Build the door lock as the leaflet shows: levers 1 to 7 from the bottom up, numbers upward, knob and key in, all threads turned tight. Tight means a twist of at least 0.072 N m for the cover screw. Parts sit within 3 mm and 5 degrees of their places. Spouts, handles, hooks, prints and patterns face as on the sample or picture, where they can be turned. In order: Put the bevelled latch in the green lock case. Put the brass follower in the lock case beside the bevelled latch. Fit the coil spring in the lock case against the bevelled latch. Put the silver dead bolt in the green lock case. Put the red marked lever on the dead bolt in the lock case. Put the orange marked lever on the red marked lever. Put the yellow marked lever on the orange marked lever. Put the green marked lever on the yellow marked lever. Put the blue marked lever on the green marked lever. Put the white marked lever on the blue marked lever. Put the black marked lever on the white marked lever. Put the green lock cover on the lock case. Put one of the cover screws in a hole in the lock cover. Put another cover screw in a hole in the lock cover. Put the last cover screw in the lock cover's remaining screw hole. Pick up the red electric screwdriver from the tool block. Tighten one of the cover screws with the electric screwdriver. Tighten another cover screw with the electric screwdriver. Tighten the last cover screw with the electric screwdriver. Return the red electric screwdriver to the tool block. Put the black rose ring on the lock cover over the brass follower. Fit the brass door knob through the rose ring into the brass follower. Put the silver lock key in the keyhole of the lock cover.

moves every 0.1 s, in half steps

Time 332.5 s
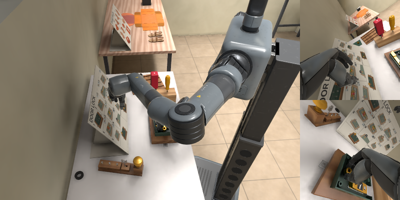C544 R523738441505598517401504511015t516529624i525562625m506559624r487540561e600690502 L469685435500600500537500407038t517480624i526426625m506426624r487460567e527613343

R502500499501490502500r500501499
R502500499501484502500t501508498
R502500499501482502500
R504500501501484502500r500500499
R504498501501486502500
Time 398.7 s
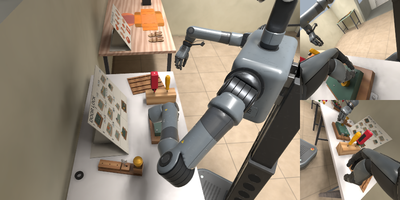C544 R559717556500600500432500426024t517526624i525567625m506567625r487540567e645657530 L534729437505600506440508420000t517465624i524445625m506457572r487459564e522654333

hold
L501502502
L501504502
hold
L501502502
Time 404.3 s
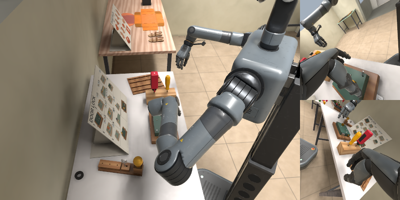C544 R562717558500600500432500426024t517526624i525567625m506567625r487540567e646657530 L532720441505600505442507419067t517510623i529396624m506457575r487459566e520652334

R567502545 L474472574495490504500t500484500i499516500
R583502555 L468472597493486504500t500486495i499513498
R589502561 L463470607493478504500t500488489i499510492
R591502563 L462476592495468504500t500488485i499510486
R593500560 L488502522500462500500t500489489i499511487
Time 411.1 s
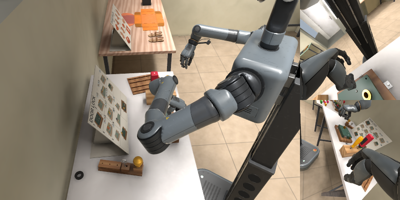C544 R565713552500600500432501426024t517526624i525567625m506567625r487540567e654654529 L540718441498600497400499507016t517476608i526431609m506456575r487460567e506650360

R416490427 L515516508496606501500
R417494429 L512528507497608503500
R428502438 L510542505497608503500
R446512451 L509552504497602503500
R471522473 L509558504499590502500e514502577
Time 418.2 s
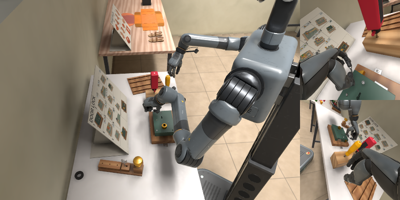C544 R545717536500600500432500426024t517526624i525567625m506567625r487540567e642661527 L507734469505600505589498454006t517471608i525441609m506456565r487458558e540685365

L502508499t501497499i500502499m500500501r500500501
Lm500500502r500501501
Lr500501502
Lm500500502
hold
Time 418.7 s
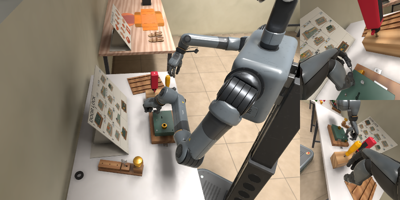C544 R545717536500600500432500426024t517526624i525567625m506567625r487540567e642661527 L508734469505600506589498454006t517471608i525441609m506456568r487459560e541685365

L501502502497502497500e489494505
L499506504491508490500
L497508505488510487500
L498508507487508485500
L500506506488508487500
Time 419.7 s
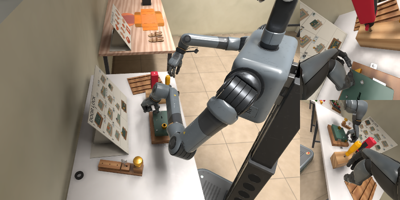C544 R545717535500600500432500426024t517526624i525567625m506567625r487540567e642661527 L508737470520598490581478446006t517471608i525441609m506456568r487459560e535682373

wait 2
L499502498500498500500
L499504496
L499504498500498500500
L498502499
hold
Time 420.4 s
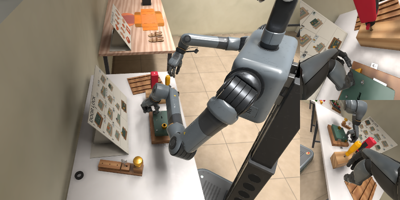C544 R545717535500600500432500426024t517526624i525567625m506567625r487540567e642661527 L507738470520598490582478447006t517471608i525441609m506456568r487459560e535683372

hold
hold
Lt500498500i500501500
Lt499500500i500501500
Lt500501500i500499500
Lt500502500i500498500
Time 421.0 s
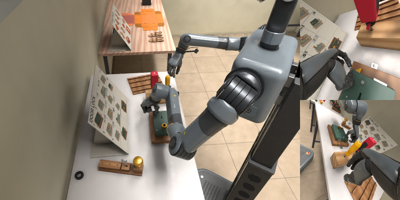C544 R545717535500600500432500426024t517526624i525567625m506567625r487540567e642661527 L507738470520598490582478447006t517471608i525441609m506456568r487459560e535683372

Lt500503500i500497500
Lt500505500i500493500m500500502r500500502
Li501493500m500500504r500501504
Lm500500505r500501505
Lm500500504
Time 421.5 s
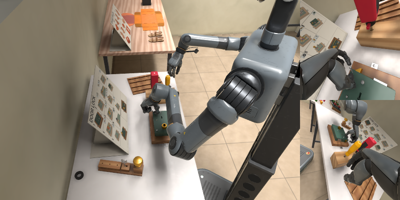C544 R545717535500600500432500426024t517526624i525567625m506567625r487540567e642661527 L507738470520598490582478447015t517476608i526433609m506456572r487460564e535683372

Lt501500500m500500503r500500502
Lr500500501
Lt500499500r500500501
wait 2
L502476499
L502452499
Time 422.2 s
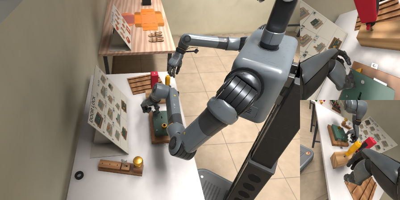C544 R545717535500600500432500426024t517526624i525567625m506567625r487540567e642661527 L507737470520598490582478447015t517475608i526432609m506456575r487460567e535682372

L500452500
L500464500
L500480500
hold
hold
hold
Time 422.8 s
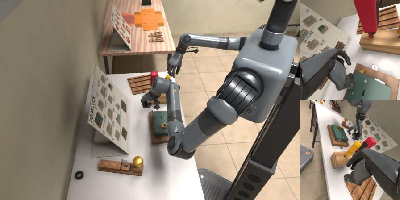C544 R545717535500600500432500426024t517526624i525567625m506567625r487540567e642661527 L507728470520598490582478447015t517475608i526432609m506456575r487460567e533682372

Lt500503504i500496506
Lt499512512i501485514
Lt500523515i502471515
Lt501528511i503472509
Lt501526503i502479501
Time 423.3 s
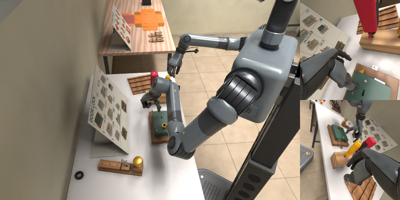C544 R545717535500600500432500426024t517526624i525567625m506567625r487540567e642661527 L507728470520598490582478447057t517502624i528401625m506456575r487460567e533682372

hold
hold
hold
hold
R500474500 L500470500501504498500t500492502i500502501
R501444496 L498446501505512496500t499486502i499507501
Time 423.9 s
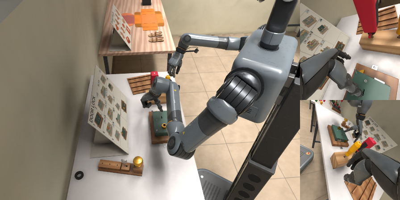C544 R545715536500600500432500426024t517526624i525567625m506567625r487540567e642660528 L507726470520597490581478446068t517511622i529397625m506456575r487460567e533681372

R503422480 L496458501512532492500t500483501i499511500e476482474
R508418462 L496484501519554486500t500488500i499511500
R512430434 L492498502522566481500t500490499i499510499
R513452411 L493504504520568477500t500489500i499511500
R516472399 L493508506517568474500t500485500i499512500
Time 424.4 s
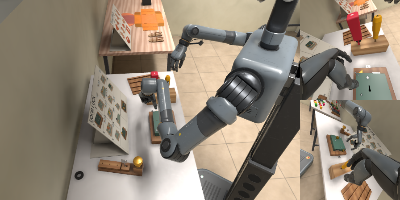C544 R547697524500600501432500427024t517526624i525567625m506567625r487540567e648656529 L507721471528596493549479415041t517492623i527412625m506456575r487460567e525675366

R517488401 L492508509515568473500t500487500i499512500
R514512419 L493508510511568472500i499512500
R509528439 L495508512507568469500t500494500i499512500
R503534468 L495514512502560472500t500494500i499512500
R500532492 L497522511500550477500t500493500i500505500
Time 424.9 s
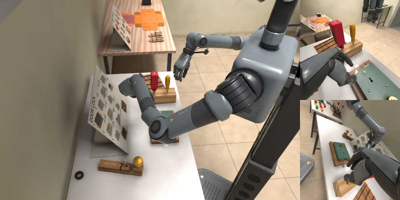C544 R550698502500600501432500427024t517526624i525567625m506567625r487540567e652659526 L505723472545587478483484403016t517477624i526431625m506456575r487460567e515666383

R501520502 L500530506500528487500t500497500i500504500
L502530501501510496500t500497500i500502500
L501520496t500499499i500504499
Lt500495499i499508498m500500497r500500497
R499500498 Lt499500500i500501500m500500501r500500501
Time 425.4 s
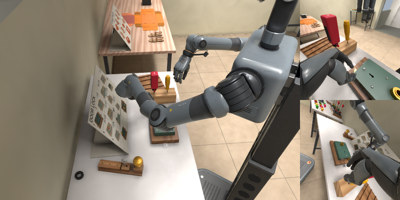C544 R551702502500600501432500427024t517526624i525567625m506567625r487540567e653659526 L505729473547583469464486408006t517470623i525440624m506456574r487460566e516665393

Lt500497499i500503499m500500499r500500499
L501502502t500501501i501496501m500500502r500500502
hold
L502504499499500502500m500500501r500500501
L500512500
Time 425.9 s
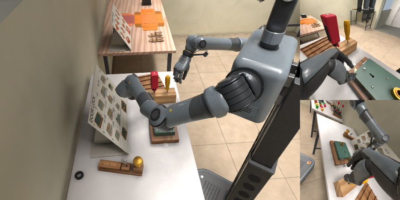C544 R550702502500600500432500427024t517526624i525567625m506567625r487540567e653659526 L505730473546583469465485408007t517470624i525438625m506456575r487460567e516665393

L500518500499500502500
L501520502
L501518502
L500516500
L500512500
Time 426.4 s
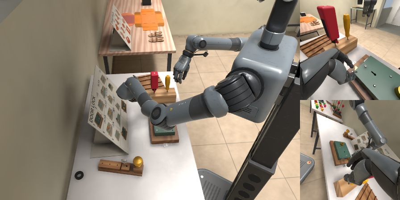C544 R550702502500600500432500427024t517526624i525567625m506567625r487540567e653659526 L505735473545583469465484408007t517470624i525438625m506456575r487460567e517665395

L500508500
L500506500
hold
hold
hold
L499500498t500493500i500505500
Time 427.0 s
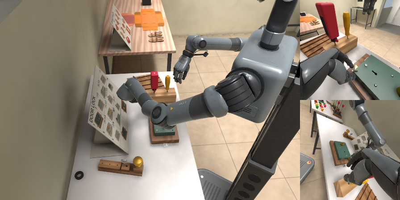C544 R550702502500600500432500427024t517526624i525567625m506567625r487540567e653659526 L505736473545583469465484408007t517470624i525438625m506456575r487460567e518665396

L497500497
Li500505500
Lt500494500i500505500
Lt500499499i500501499
Lt500498499i500502499m500500499r500500499
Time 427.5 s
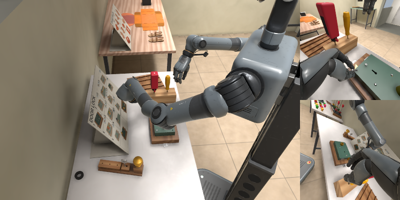C544 R550702502500600500432500427024t517526624i525567625m506567625r487540567e653659526 L505737473545583469465484408000t517463624i524443625m506456575r487460567e518665396

Lm500500498r500500498
Lt501497499
Lm500500498r500500498
L500492500
L502482499
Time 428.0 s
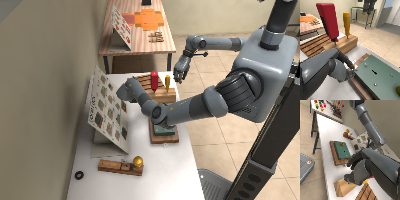C544 R550702502500600500432500427024t517526624i525567625m506567625r487540567e653659526 L505736473545583469465484408000t517463623i524442625m506456572r487460564e517665396

L502472499
L501460498500502500500
L502446493505506509500
L509436489513512517500
L515440481520518525500
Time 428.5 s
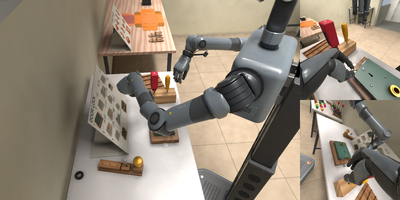C544 R550702502500600500432500427024t517526624i525567625m506567625r487540567e653659526 L506724472538588471462486409000t517463623i524442625m506456572r487460564e515665386

L522450475525522530500
L526458469530524531500
L527464465532526530500
L532474459533526528500
L538482451535526525500
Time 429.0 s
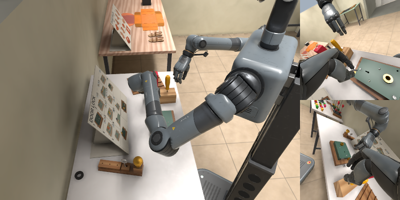C544 R550702502500600500432500427024t517526624i525567625m506567625r487540567e653659526 L511714465509599490446496416000t517463623i524442625m506456572r487460564e517667364

L540488445536524523500
L541494442538524522500
L545500439539526520500
L543506440539526518500
L539512443540524515500e555472409
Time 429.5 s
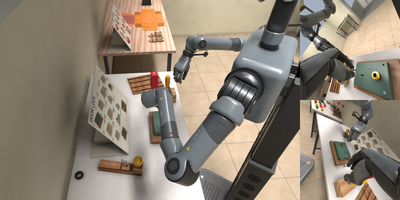C544 R550702502500600500432500427024t517526624i525567625m506567625r487540567e653659526 L523711449489595530425512435000t517463623i524442625m506456572r487460564e530665336

Re501494504 L535516448542524515500
L528524454541526513500
L524532460540526509500
L519538465542524507500
L515542473543524506500
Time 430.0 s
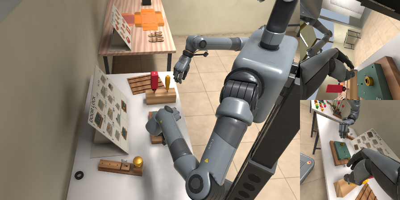C544 R550702502500600500432500427024t517526624i525567625m506567625r487540567e653659526 L530717439490577563412524458000t517463623i524442625m506456572r487460564e545661321

L510546478538522503500
L508546485532518501500
L506544492519510501500
L501538498507504502500
L500522500
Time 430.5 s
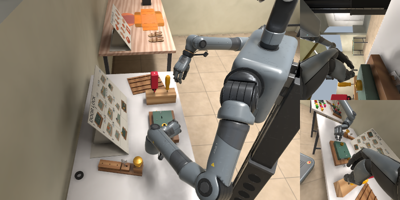C544 R550702502500600500432500427024t517526624i525567625m506567625r487540567e653659526 L533729435499555583407530479000t517463623i524442625m506456572r487460564e552670326

hold
hold
hold
L504502501505500494500
L506504505510500491500
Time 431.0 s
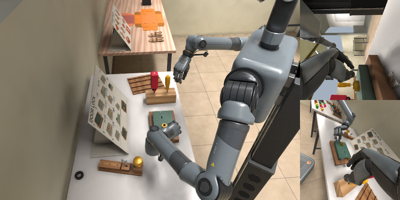C544 R550702502500600500432500427024t517526624i525567625m506567625r487540567e653659526 L534730435501554584408533480000t517463623i524442625m506456572r487460564e553671326

L506504505510500491500
L503502503507500494500
L502500501503500497500
L500500500
hold
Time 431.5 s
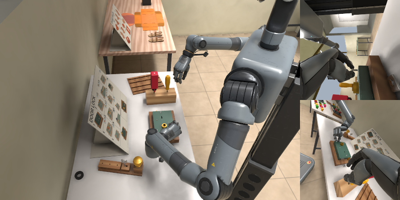C544 R550702502500600500432500427024t517526624i525567625m506567625r487540567e653659526 L534730436503550587409538482000t517463623i524442625m506456572r487460564e554673328

hold
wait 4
L500502500
hold
L500502500
L500502500
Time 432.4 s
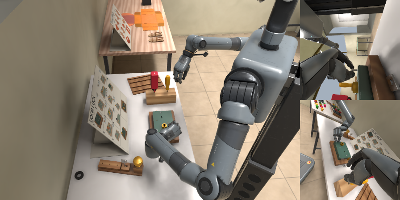C544 R550702502500600500432500427024t517526624i525567625m506567625r487540567e653659526 L534731436503550587409537482000t517463623i524442625m506456572r487460564e554673328

L500502500
L500502500
L500502500
L500504500
hold
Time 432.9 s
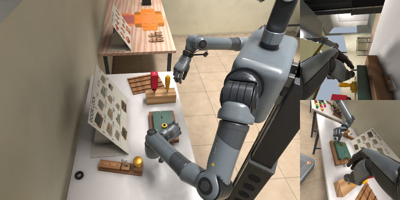C544 R550702502500600500432500427024t517526624i525567625m506567625r487540567e653659526 L534732436503550587409537482000t517463623i524442625m506456572r487460564e554674329

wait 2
L500502500
hold
L500504500
L500504500
L500504500
